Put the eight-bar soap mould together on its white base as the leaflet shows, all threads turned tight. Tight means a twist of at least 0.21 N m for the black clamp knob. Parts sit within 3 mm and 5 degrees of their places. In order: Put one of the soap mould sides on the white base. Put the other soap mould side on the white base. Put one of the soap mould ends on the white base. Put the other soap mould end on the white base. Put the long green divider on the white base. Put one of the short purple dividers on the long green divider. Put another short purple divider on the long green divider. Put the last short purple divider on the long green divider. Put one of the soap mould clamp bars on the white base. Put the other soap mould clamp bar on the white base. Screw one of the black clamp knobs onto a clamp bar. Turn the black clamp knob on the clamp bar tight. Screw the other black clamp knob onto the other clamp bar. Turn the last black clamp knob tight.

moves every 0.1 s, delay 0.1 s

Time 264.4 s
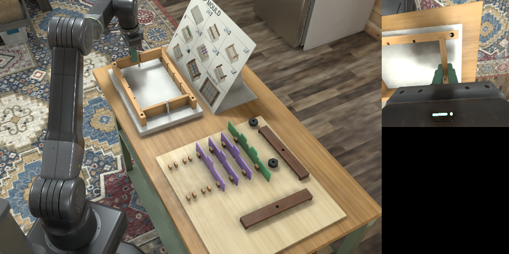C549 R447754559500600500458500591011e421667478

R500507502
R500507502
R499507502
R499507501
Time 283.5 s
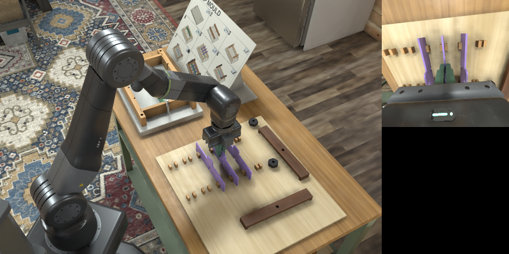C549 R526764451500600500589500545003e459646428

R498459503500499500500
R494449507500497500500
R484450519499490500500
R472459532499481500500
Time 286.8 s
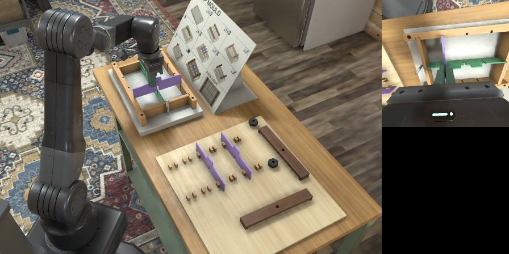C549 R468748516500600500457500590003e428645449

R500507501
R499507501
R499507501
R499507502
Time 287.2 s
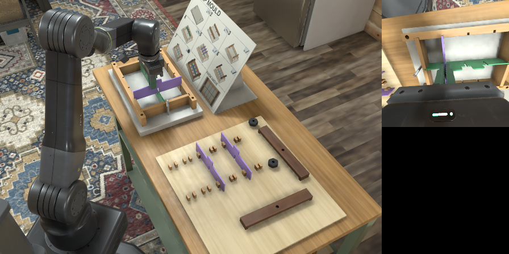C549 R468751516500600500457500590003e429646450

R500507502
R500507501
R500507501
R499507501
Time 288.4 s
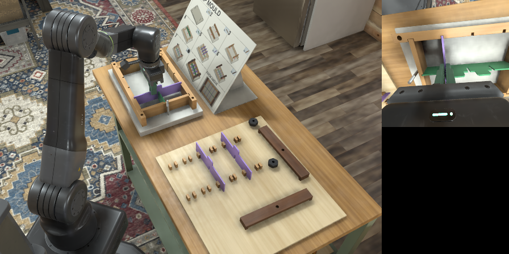C549 R468758516500600500457500590003e430648454

R500506501
hold
hold
R499501501
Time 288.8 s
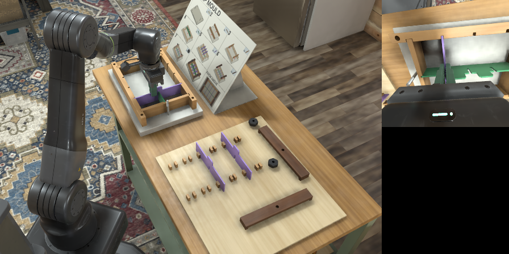C549 R468759516500600500457500590003e430648454

hold
hold
R500502502
R500502502500500500513
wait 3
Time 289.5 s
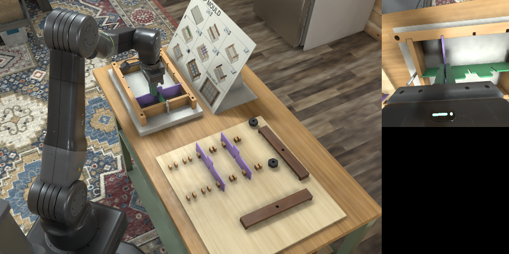C549 R468759516500600500457500590003e430648454

hold
hold
R499497501
R499486501
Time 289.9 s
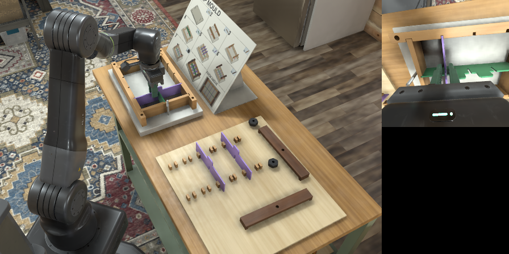C549 R468759516500600500457500590016e430648454

R502475497500501500508
R510465486500504500500
R519466472499510500500
R528478458499522500500
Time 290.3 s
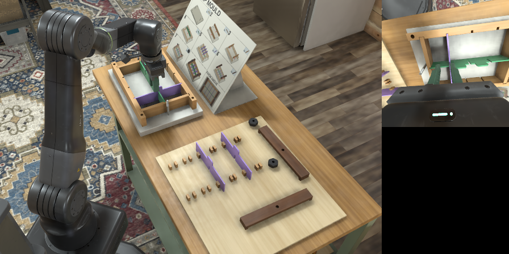C549 R473745510500600500464500593024e429642444

R534492449499533500500
R536499446500541500500
R536501446500545500500
R536501446499546500500
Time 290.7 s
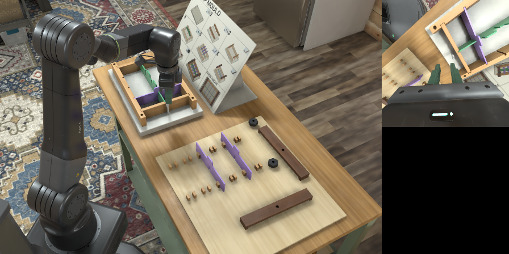C549 R486742489499600501513499599024e432638434

R536502445499547500500
R537502445499547499500
R537503446499542499500
R535506447499533500500
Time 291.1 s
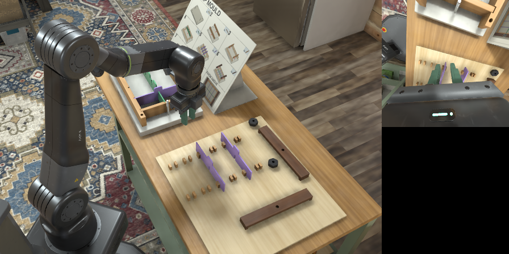C549 R504742462500600501578500563024e437636422

R531512453499522500500
R523519466499511499500
R515522479
R507519491
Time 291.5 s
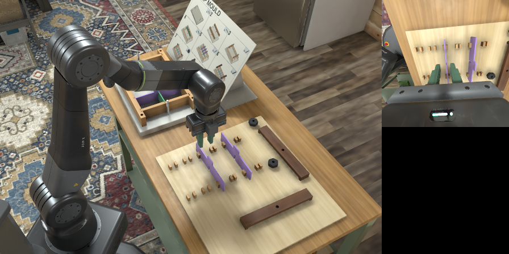C549 R515749446500600500589500545024e444637419

R502513498
hold
hold
hold
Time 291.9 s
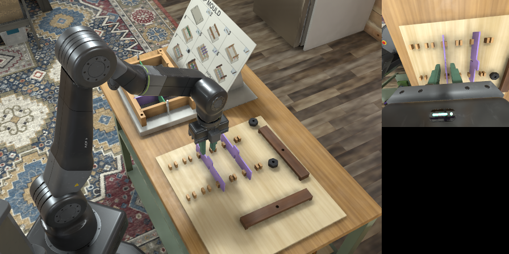C549 R515752445500600500589500546024e446638420

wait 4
R499509501500501500500
R499516501
R499524501
R499527502
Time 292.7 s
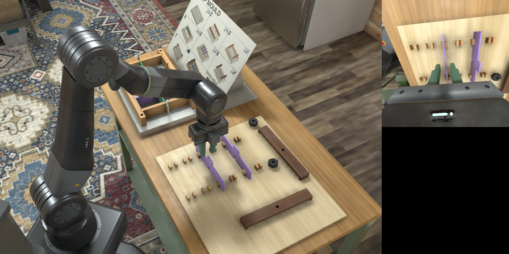C549 R515756445500600500589500545024e449639422

R499522502
R499514501
hold
hold
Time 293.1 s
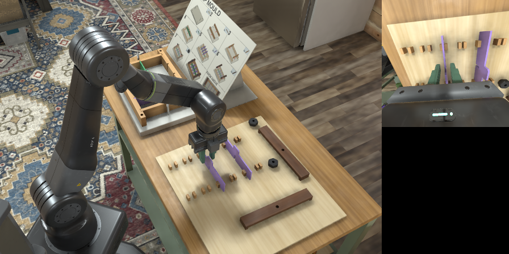C549 R515764445500600500589500545024e452641424

hold
R499502501500500500476
hold
hold
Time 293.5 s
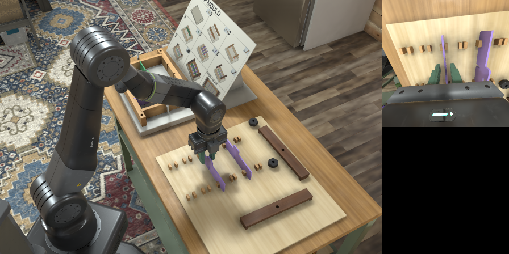C549 R515764445500600500589500545018e452641424

R500501502
hold
hold
R499501501
hold
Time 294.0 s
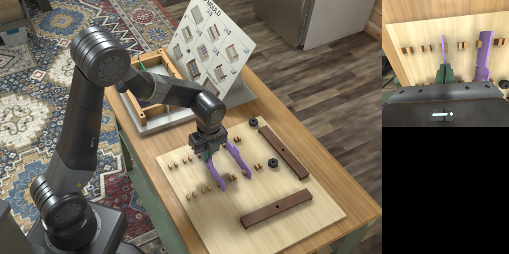C549 R515764445500600500589500545003e452641424

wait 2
R499489501
R499475502
R498460503500499500500
R496450508499498500500
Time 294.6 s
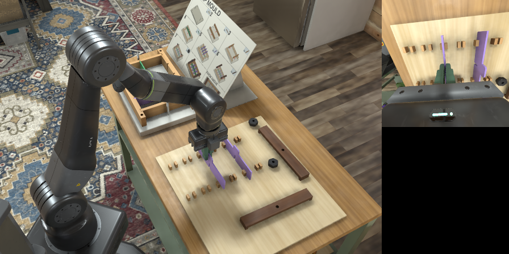C549 R515757445500600500589500545003e446638421

R487450521499492500500
R478459536500485500500
R470476548500477500500
R466491555500470501500
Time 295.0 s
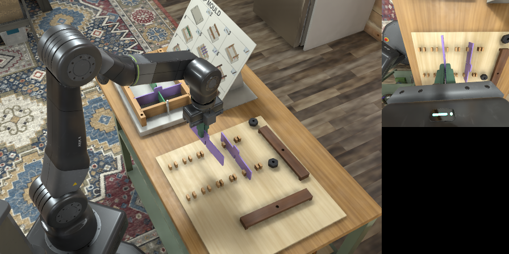C549 R508736456501600500581499559003e435634418

R465499558500466501500
R465502557500464501500
R465503557500463500500
R465503558501463500500
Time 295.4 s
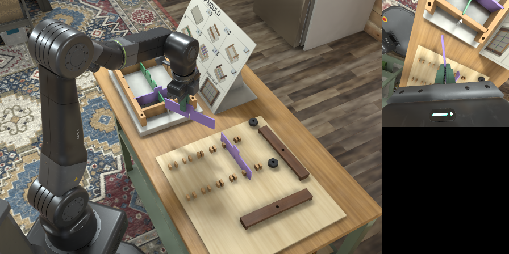C549 R493735480500600499541501591003e432636427

R464502558501464501500
R464502558500464501500
R465503558500466500500
R465504557500469500500
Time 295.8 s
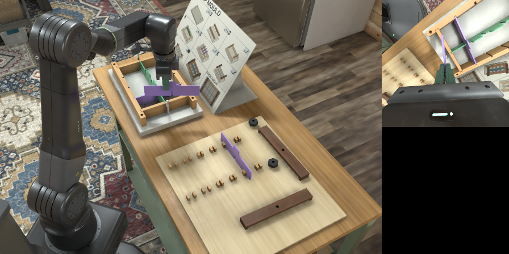C549 R478735504500600499488501599003e429640440

R466506555500477501500
R468511552501485501500
R477520539501492500500
R486526523
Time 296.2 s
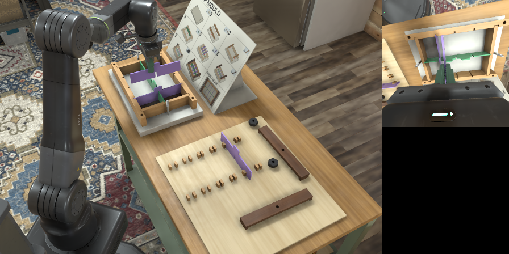C549 R464738527500600500458500591003e426647453

R494522511
R498515504
R500508501
hold
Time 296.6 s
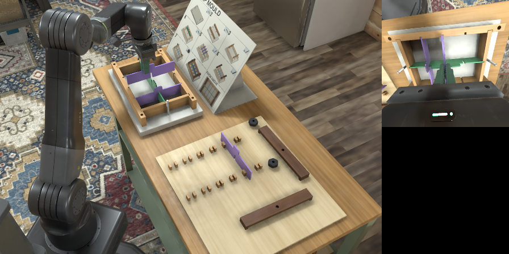C549 R462746531500600500458500591003e426649457

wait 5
R499502502
R499504502
R499505502
R499506501
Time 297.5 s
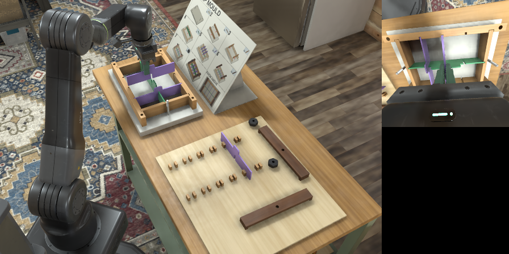C549 R462746531500600500458500591003e426650457

R499507501
R499508501
R500508501
R500507501
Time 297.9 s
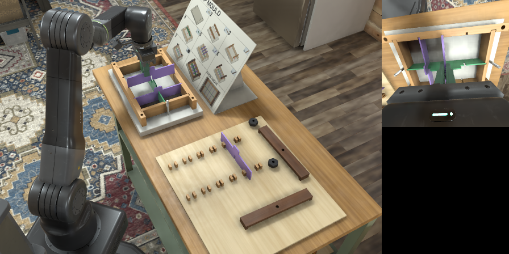C549 R462749531500600500458500591003e426650458

R500506501
R499507502
R499507502
R499507502
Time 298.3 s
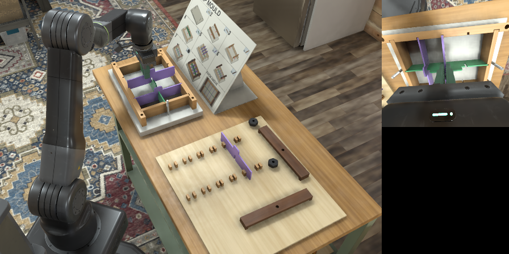C549 R462751531500600500458500591003e426651459

R500506501
R500507501
R499507501
R499507501
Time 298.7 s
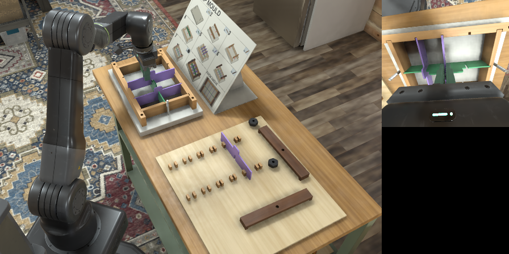C549 R462753531500600500458500591003e427651460

R499507502
R500507502
R500507502
R499507501
